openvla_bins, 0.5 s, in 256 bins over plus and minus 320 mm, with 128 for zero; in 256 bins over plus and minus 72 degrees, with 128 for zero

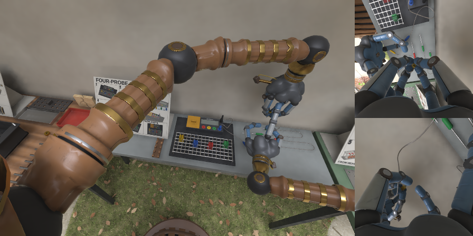R 401 34 744, 38 -71 60, -93 -29 24, 17, tips 0 -18 163, 146 0 157, 0 18 163, -149 0 155. L 409 -27 704, 1 64 77, -39 -71 59, 6, tips 0 13 179, 13 0 180, 0 -13 179, -13 0 180. Base. Camera 769, 0 -64 -77

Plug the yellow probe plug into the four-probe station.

121 141 117 128 128 128 22 128 128 128 128 128 128 128 128 128 128 128 129 128 128 128 128 128 128 0 128 128 128 128 128 128 128 128 128 128 128 128 128 128 128
